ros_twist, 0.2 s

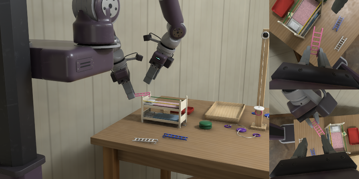R 449 -185 230, 9 49 -87, 99 6 13, 48. L 461 -93 150, 27 -26 -93, -88 -45 -13, 28. Base. Camera -738 -705 480, 87 43 -22, 44 -90 0

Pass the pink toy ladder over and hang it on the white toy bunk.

right_twist: {linear: {x: -0.024, y: -0.133, z: 0.017}, angular: {x: 0.02, y: -0.03, z: -0.23}}
right_gripper: {position: 0.048}
left_twist: {linear: {x: 0.029, y: -0.076, z: -0.039}, angular: {x: 0.12, y: -0.13, z: 0.68}}
left_gripper: {position: 0.025}
cmd_vel: {linear: {x: 0.000, y: 0.000}, angular: {z: 0.00}}
